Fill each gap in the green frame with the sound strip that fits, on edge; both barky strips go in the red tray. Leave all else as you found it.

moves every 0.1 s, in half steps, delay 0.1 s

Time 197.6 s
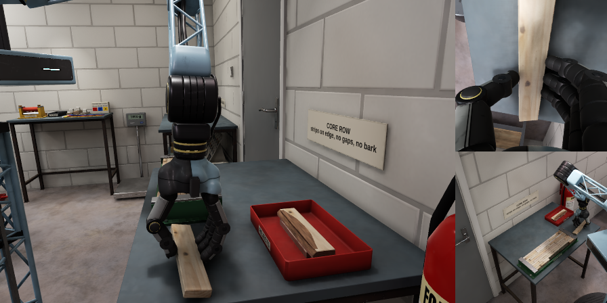C513 R477574381486599496595514527038t500469675i530530678m500530678r470529678e460426462

R514498503489500536500i500496499
R514498503489500536500
R514500503489500536500
R514502503489500534500i500498500m500498499r500497499
R514502503489500534500t500505499i500498500r500497499
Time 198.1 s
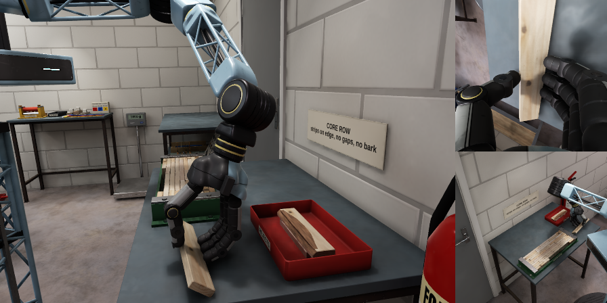C513 R480573382458590488587543525035t500470675i530527677m500528678r470528678e460442470

R512504503489500536500t500505499i500498500m500498499r500497499
R512506503489500536500t500506499i500497500m500498500r500497500
R512506503489500534500m500497500r500496499
R506506501493500521500
R500504500498500510500t500506499i500496499r500495499
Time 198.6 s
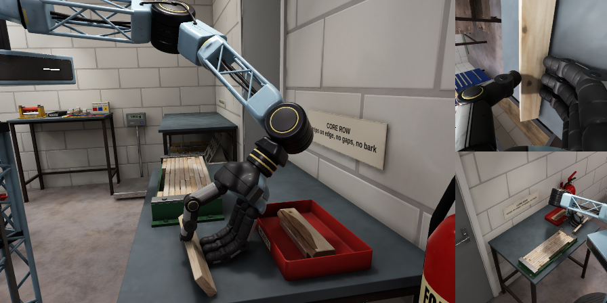C513 R483573382433572480569570520032t500472675i530527678m500527677r470527678e461462467

Rt500507498r500496499
hold
R498502500500500498500t500505498i500497499r500497499
R502502500502500492500t500502500i500499500m500499500r500499500
R506500501505500487500t500499500i500501500m500501500r500501500
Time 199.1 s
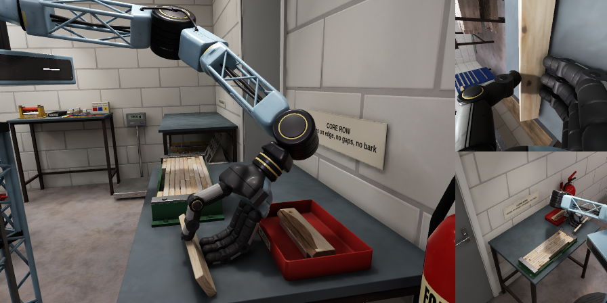C513 R483573382431569480567572519032t500471675i530527678m500527678r470526678e461464466

R512496503507500479500
R512494503507500473500t500499500i500502500m500502500r500502500
R513492505508500469500i500502500m500502500r500502500
R513492505511500466500t500500499i500503500m500502500r500503500e499420506
R514490503511500464500m500502500e498416501
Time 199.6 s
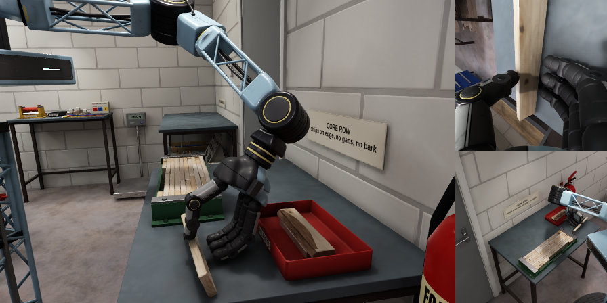C513 R486572383448584485581554523038t500467676i530528678m500528678r470528678e460449469

R510488502511500466500e497420497
R506482501510500468500t500502500
R500478500510500468500t500502500
R481482493511500466500
R466490489511500464500t500500501
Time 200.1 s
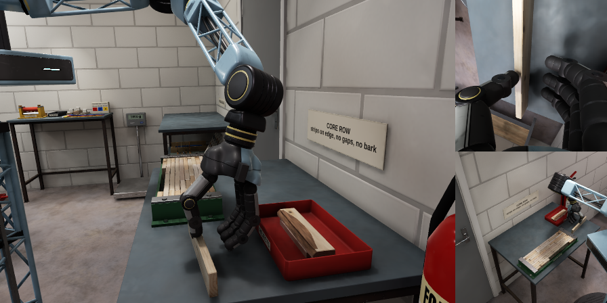C513 R489568384473596492592528527038t500468675i530530678m500530678r470530678e459432468

R464504489512500462500
R473516491509500463500m500501500
R481516493507500473500t500499500
hold
hold
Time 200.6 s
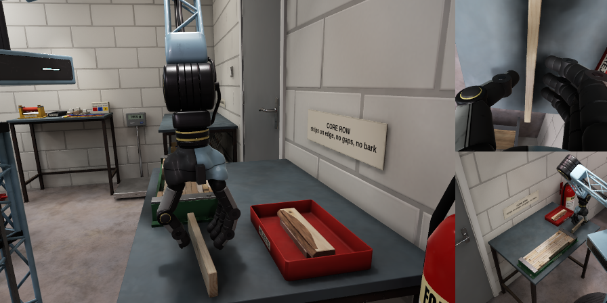C513 R482570382504600501596496528039t500468676i530530678m500530678r470530678e458411452

hold
hold
R498500500t500504500i500497500m500497500r500497500
R498500500t500505500i500495500m500495500r500495500
R498500500t500505500
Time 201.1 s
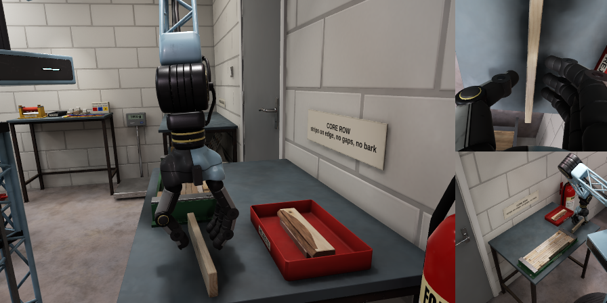C513 R482570382505600501596495528039t500468676i530530678m500530678r470530678e458410451

Rt500505500i500495500m500496500r500495500
Rt500505500i500495500m500496500r500495500
Rt500505500i500495500m500496500r500495500
Rt500505500i500495500m500496500r500495500
Rt500505500i500495500m500496500r500495500
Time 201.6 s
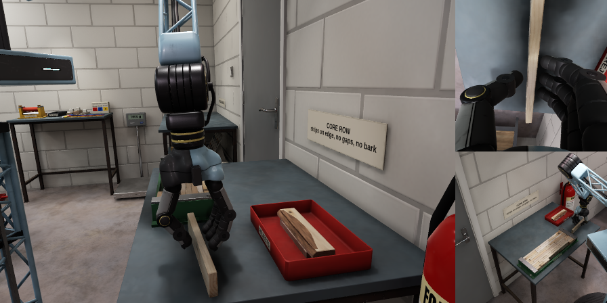C513 R482570382505600501596495528025t500475676i530522678m500523678r470522678e458410450

Rt500505500i500495500m500496500r500495500
Rt500505500i500495500m500496500r500495500
Rt500505500i500495500m500496500r500495500
Rt500499500i500500499m500496500r500499500
Rt500499500i500501500m500496501
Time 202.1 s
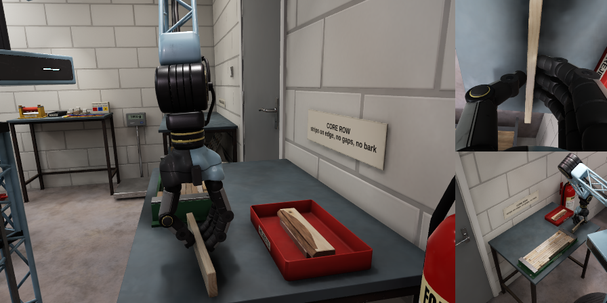C513 R482570382505600501596495528014t500481676i530516678m500518678r470516678e458410450

Rm500495500
Rt500504499i500499500m500500499r500498500
Rt500509497i500496499m500498498r500495498
Rt500514495i500493498m500495498r500493498
R500498500t500514494i500493497m500493497r500492497
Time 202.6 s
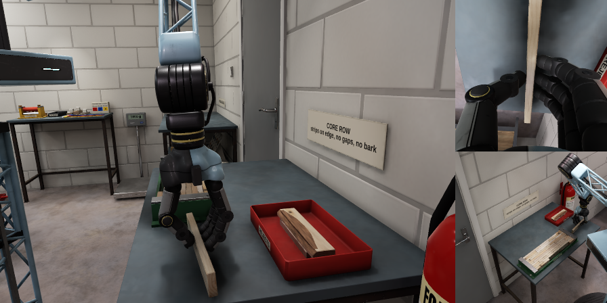C513 R482570382505600501596495528012t500481676i530517678m500516678r470515678e458410450

R500484500t500513495
R500466500i500492497m500493497r500492497
R497442503i500493498
R493424511
R488420530
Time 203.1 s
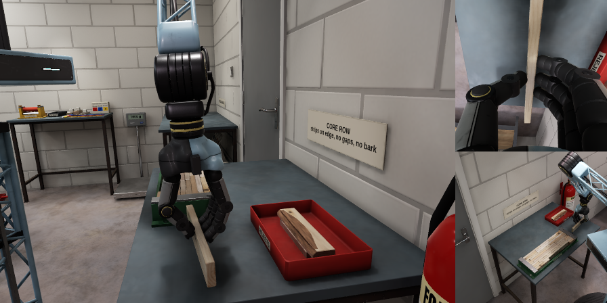C513 R481563382505600501596495528010t500482675i530516678m500516678r470515678e456405452

R478430552502502500500
R466456578
R456480598502504500500
R454496610
R453498614501504502500
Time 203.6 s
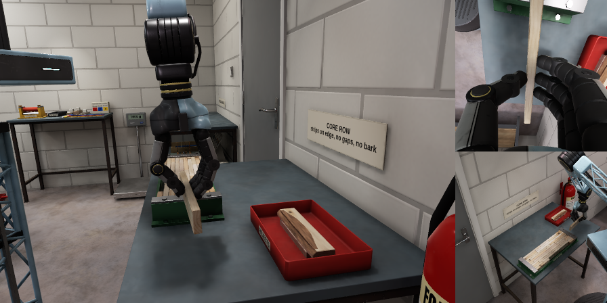C513 R475549398506600502596494526010t500482675i530516678m500516678r470515678e445389464

R451500613501504502500
R451500613502504500500
R451500611502504500500
R451500611502504500500
R451500613502504500500e442480559
